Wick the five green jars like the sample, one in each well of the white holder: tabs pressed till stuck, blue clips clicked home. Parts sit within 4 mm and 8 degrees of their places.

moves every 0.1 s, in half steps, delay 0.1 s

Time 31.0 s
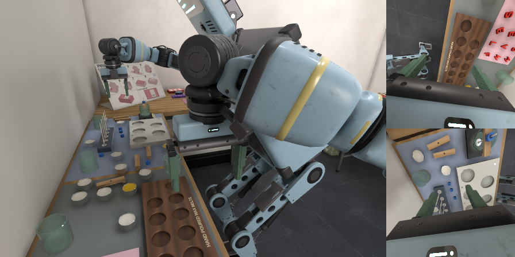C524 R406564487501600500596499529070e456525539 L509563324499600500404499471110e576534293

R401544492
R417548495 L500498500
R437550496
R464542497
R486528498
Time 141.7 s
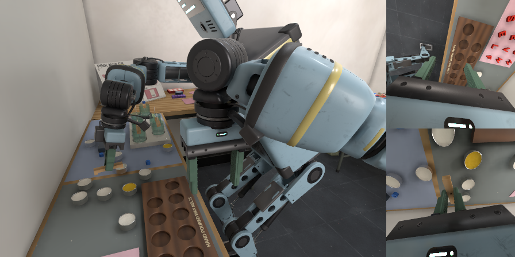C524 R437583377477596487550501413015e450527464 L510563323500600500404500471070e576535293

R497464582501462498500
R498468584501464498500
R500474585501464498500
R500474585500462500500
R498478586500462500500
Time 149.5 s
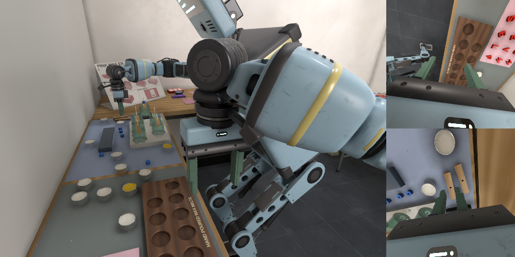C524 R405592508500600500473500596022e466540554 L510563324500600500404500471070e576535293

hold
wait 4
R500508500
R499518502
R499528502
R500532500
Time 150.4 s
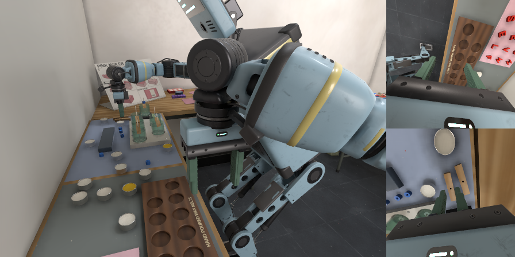C524 R404594508499600500473500596022e466542554 L510563324500600500404500471070e576535293

R500526500
R500516500
hold
hold
R500500500
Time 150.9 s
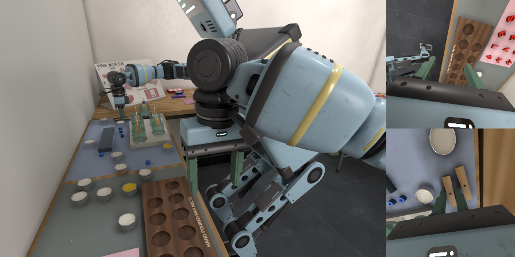C524 R404599508500600500473500596022e466543554 L510563324500600500404500471070e576535293

hold
R500500500500500500485
hold
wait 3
R500492500
R500484500
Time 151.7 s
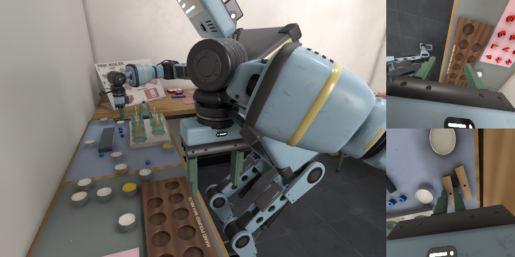C524 R404599508500600500473500596015e466543554 L510563324500600500404500471070e576535293

R500476500
R500472500
R501468498
R502466499499502498500
R505466495501514498500
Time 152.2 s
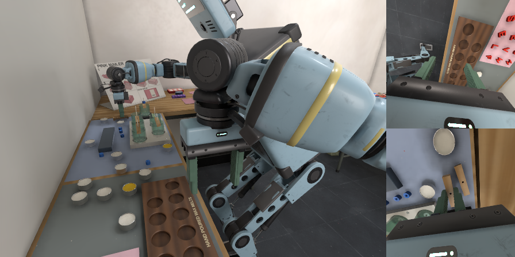C524 R405592507500600500474500596015e466541554 L510563324500600500404500471070e576535293

R508468494500528500500
R511470490500534500500e503484503
R513472491500534500500
R513472489500534500500
R516474488500534500500
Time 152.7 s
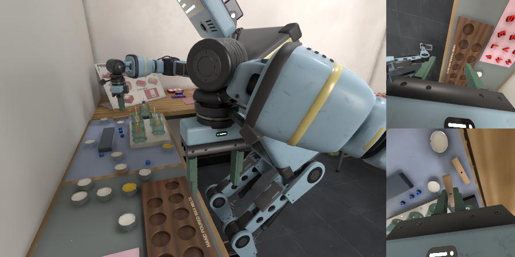C524 R407583505500600500500500600015e466537554 L510563324500600500404500471070e576535293

R518474486500534500500
R518474486500534500500
R518476486500534500500
R519478484500532500500
R519478484500532500500
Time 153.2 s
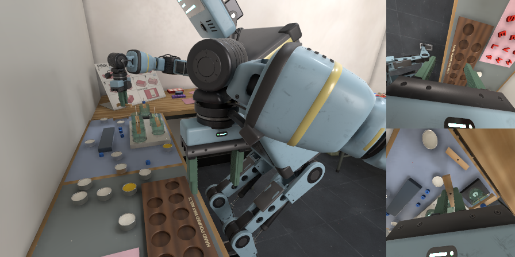C524 R412577502500600500531500595015e467536555 L510563324500600500404500471070e576535293

R521478483500534500500
R521480483500534500500
R521482483501534498500
R523482483501534498500
R523482483500534500500
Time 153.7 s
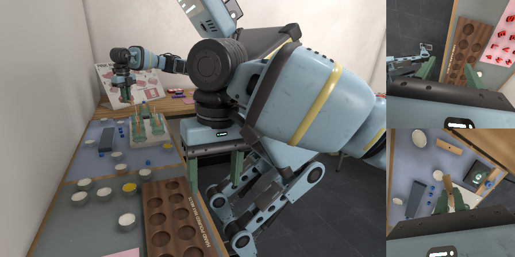C524 R418571497500600500560500580015e466534554 L510563324500600500404500471070e576535293

R524482481500534500500e499486502
R524484481500534500500
R524486481500534500500
R524490481500534500500
R526494480500534500500
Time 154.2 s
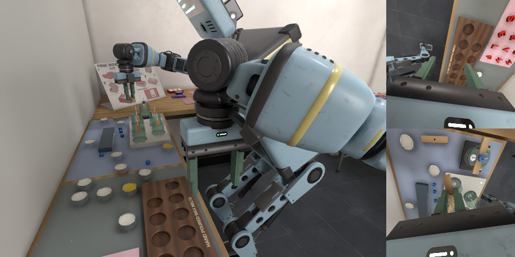C524 R424567492500600500582500557015e466532554 L510563323500600500404500471070e576535293

R526500480500534500500
R518508486500534500500
R510516492498532499500
R505516497498520499500
R501512498
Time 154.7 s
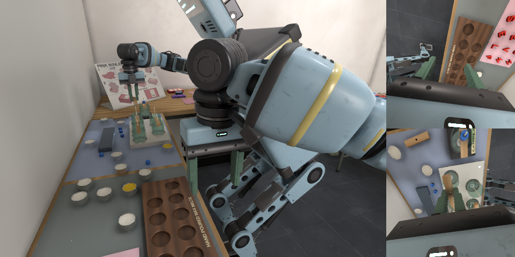C524 R429569489500600499596500529015e466533554 L510563324500600500404500471070e576535293

R500506500
hold
hold
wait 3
R500504500
R500512500
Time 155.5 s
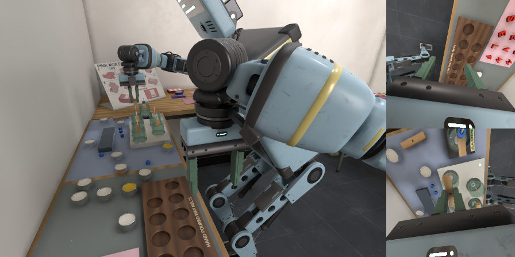C524 R429570489500600499596500529015e467533554 L510563324500600500404500471070e576535293

R500520500
R500526500
R500534500
R500540500
R500538500
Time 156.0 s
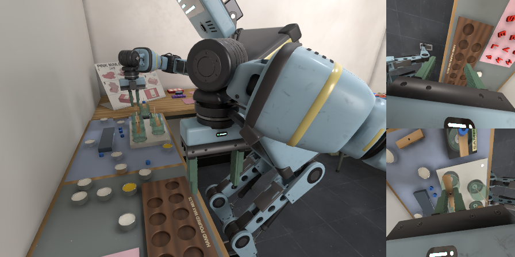C524 R429577489500600499596500529015e467536555 L510563324500600500404500471070e576535293

R500532500
R500524500
R500516500
R500508500e499494498
R500504500
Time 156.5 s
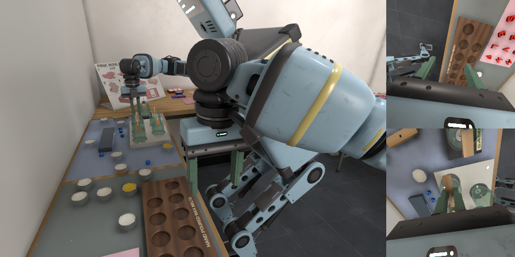C524 R429584489500600499596500529015e467537555 L510563324500600500404500471070e576535293

R500502500
hold
hold
R500500500502500501510
R500500500502500501507
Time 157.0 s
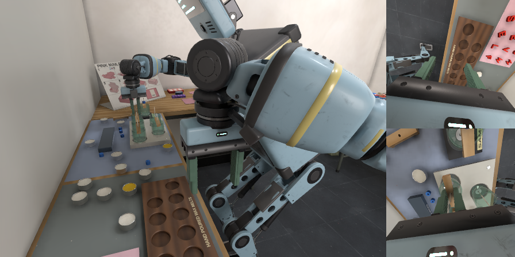C524 R429584489500600500596500529022e467537555 L510563324500600500404500471070e576535293

R500500500500500500500
hold
hold
R500492500
R500482500
R500472500
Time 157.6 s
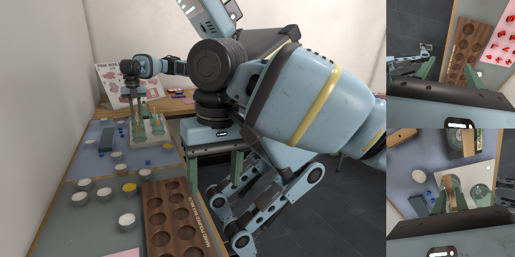C524 R429583489500600500596500529022e467537555 L510563324500600500404500471070e576535293

R500466500
R500460500
R498460499
R495462503501500498500
R490466508501502498500
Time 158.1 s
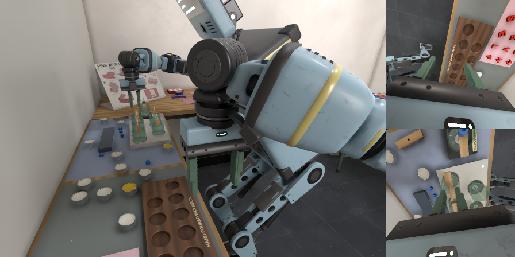C524 R429573489500600500596500529022e467534554 L510563324500600500404500471070e576535293

R481478516500514500500
R475492522500528500500
R472502526500534500500
R470506527502534501500
R470510527502534501500
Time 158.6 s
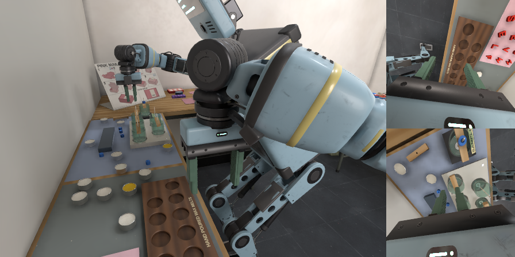C524 R423570494501600500600499510022e467533555 L510563324500600500404500471070e576535293

R471512525500536500500
R473514524500536500500e505498505
R473514524502534501500
R473516524501534502500
R473518524500534500500
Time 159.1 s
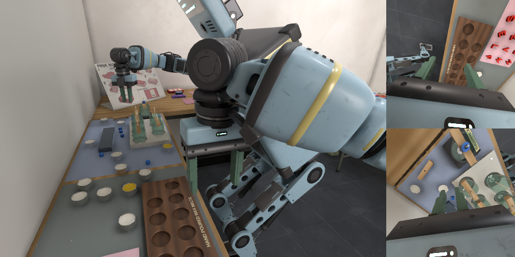C524 R415573501501600500597500477022e467534555 L510563324500600500404500471070e576535293

R473518524500534500500
R473518524500534500500
R475520522502534501500
R475520522502534501500
R474522522499536502500
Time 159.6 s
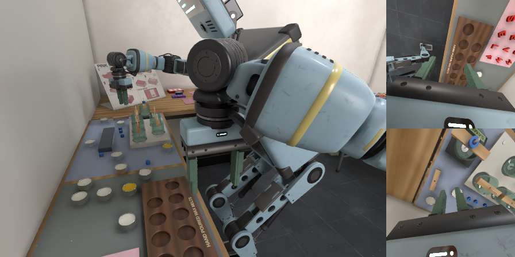C524 R408578507501600500585499447022e467536555 L510563324500600500404500471070e576535293

R475522522499534502500
R478524521500534500500
R478526519500534500500
R479528517502534501500
R481530516502534501500
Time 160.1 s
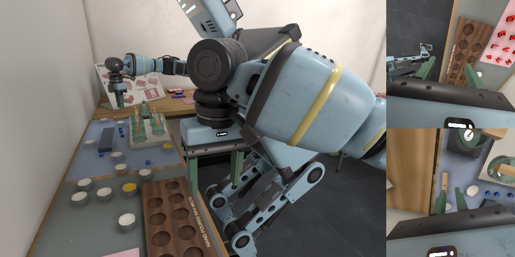C524 R402585513501600500563499422022e466538554 L510563324500600500404500471070e576535293

R487528511500534500500
R494526507500532500500e500500500
R497518503500520500500
R499510502
R500506500
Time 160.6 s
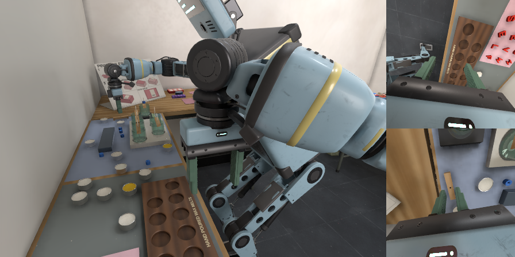C524 R399591515501600500541499409022e466539553 L510563324500600500404500471070e576535293

hold
hold
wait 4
R501508498499500502500
R501520498499502502500
R500530500
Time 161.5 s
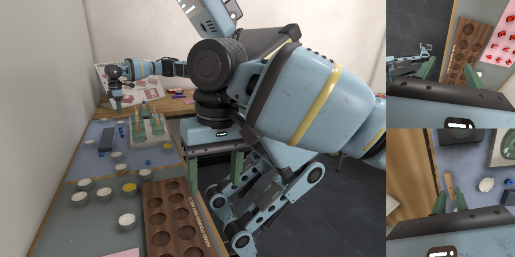C524 R399593515500600500541500409022e466540554 L510563324500600500404500471070e576535293

R500532500
R500524500
R500516500
hold
hold
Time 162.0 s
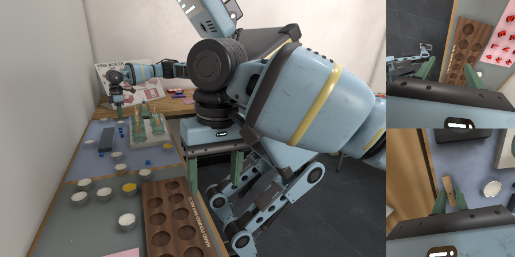C524 R399599515500600500541500409022e466541554 L510563324500600500404500471070e576535293

R500500500
hold
R500500500500500500485
hold
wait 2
R500498500
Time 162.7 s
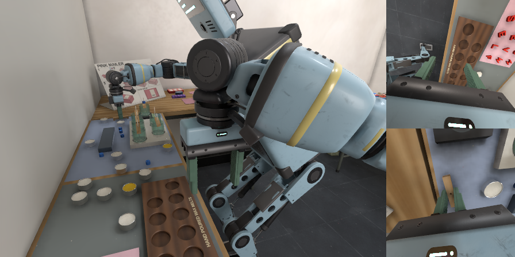C524 R399599515500600500541500409015e466541554 L510563324500600500404500471070e576535293

R500486500
R500472500
R500456500
R502446499502498501500
R508444494502486501500
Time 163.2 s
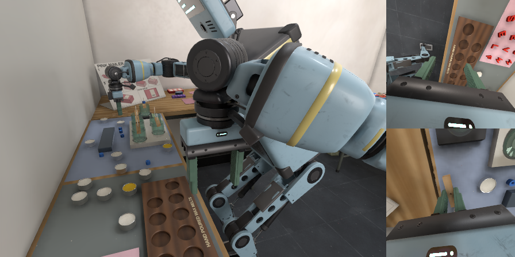C524 R400591515500600500541500409015e466539554 L510563324500600500404500471070e576535293

R515446490500472500500
R529454483498466499500
R539460477498464499500
R544466474500464500500
R545470472500466500500
